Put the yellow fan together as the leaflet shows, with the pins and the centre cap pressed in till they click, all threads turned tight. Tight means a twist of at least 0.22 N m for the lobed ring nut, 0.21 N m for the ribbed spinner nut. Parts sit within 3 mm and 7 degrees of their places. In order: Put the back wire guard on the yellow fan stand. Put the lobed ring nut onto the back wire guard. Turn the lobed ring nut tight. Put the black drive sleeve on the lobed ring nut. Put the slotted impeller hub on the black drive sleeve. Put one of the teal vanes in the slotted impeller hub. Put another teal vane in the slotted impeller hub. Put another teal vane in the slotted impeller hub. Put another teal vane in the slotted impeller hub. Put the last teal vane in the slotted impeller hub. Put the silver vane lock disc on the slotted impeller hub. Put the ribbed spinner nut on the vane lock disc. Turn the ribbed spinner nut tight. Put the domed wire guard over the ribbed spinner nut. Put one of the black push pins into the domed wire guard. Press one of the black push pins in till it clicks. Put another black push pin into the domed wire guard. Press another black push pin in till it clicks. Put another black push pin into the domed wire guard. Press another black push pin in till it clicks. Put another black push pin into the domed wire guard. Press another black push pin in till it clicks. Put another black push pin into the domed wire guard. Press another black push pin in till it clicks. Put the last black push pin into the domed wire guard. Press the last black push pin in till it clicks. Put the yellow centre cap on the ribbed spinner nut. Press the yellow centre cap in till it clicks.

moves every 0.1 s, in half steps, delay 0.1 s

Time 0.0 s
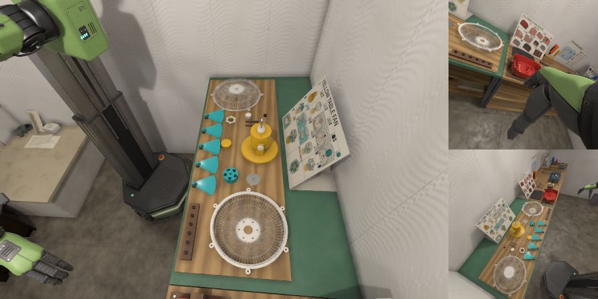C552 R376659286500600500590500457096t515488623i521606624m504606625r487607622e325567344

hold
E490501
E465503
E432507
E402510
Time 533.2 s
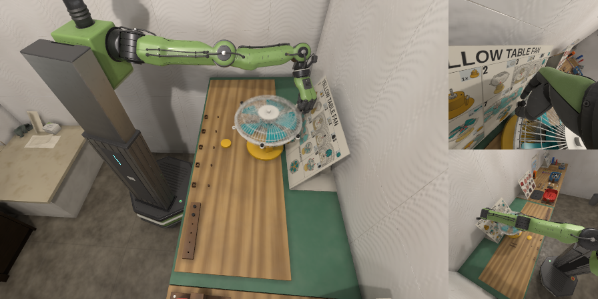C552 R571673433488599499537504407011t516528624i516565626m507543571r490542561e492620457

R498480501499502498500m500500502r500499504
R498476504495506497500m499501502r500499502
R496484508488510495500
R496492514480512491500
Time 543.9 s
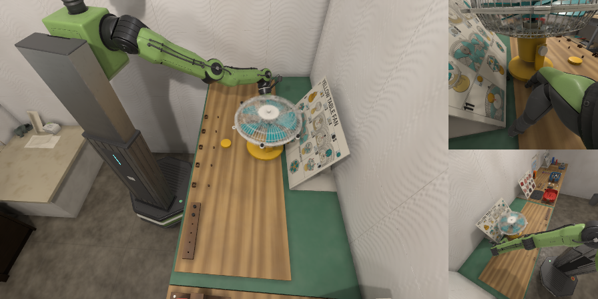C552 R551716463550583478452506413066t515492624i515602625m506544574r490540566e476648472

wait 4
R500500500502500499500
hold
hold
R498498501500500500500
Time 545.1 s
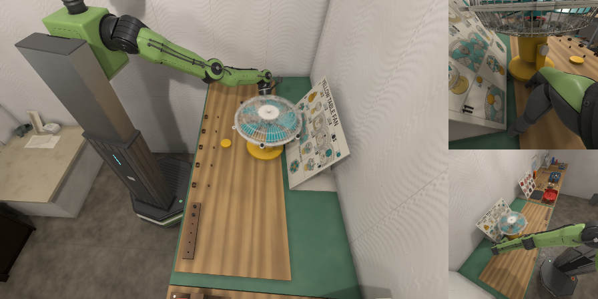C552 R551717461551583477451506413066t515492624i515602625m506544574r490540566e476648472

R499500480500508500500
R499502477500508500500
R498500476499506498500
R498500476499506498500
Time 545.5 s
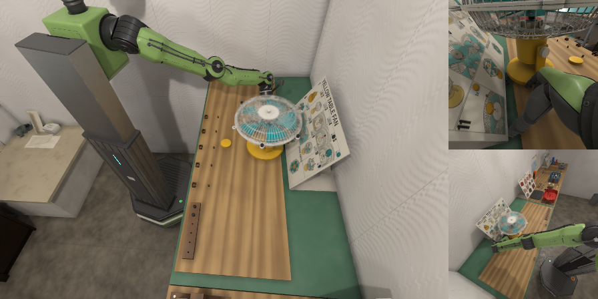C552 R551717457549583475446506416066t515492624i515602625m506544574r490540566e477646473

R500500474500506500500
R499502470500506500500i501505499
R499502467500506500500i502509498
R501504463499504498500i502513497
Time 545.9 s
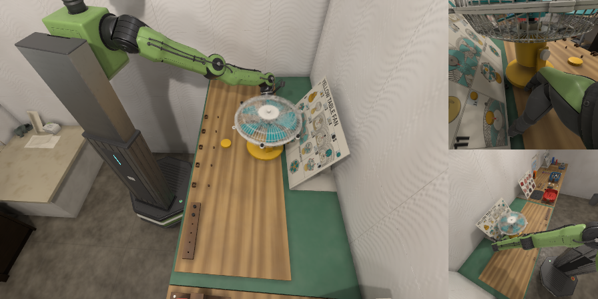C552 R551717454549583473443506418061t515492624i514592627m506544574r490540566e479644473

R501504460499504498500i503519495
R499504454497504500500i503524494
R499504452498504501500i504530492
R496504451498504501500i504534490
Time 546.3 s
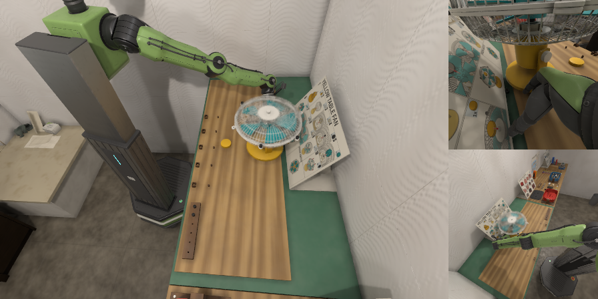C552 R551717449548582471440507420057t515491624i514583628m506544574r490540566e480642474

R495504453497504500500i505537488
R492504452497504500500i505540486
R491502458i505542484
R491502464i505542483
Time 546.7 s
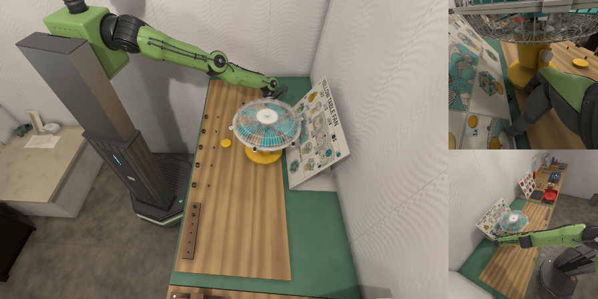C552 R552717444548582470438507422059t515491624i516587628m506544574r490540566e481640473

R490502472496502501500i504541481
Ri503537481
R489498483
hold
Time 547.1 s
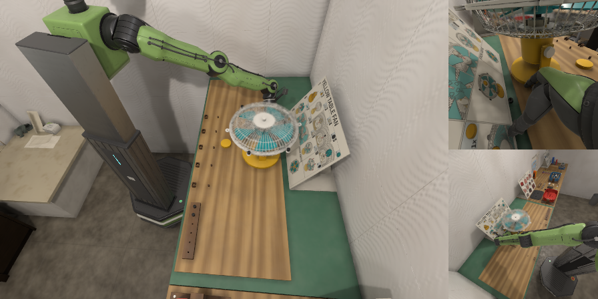C552 R552718441549582470439508421067t515491624i517603625m506544574r490540566e481640472

R489496486i501528484
R490492490t500510500i498498499
R489484499494504505500t500514501i498487501
R491480502t500513500i498490501
R499484506495498504500t500512500i500491500
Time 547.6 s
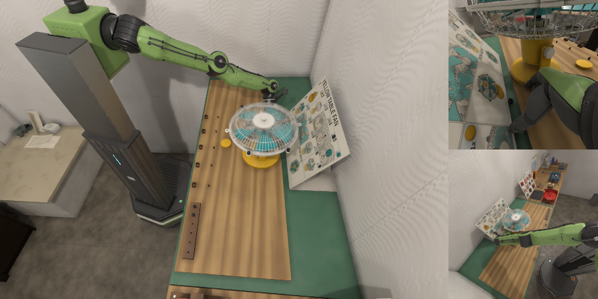C552 R552717441549582469438507422061t515497624i516601625m506544574r490540566e481640472

Rt500511500i500491499
R504500499496496501500t500513500i500490500
R506500495t500512500i500489500
R504498492498496501500t500510500i500488500
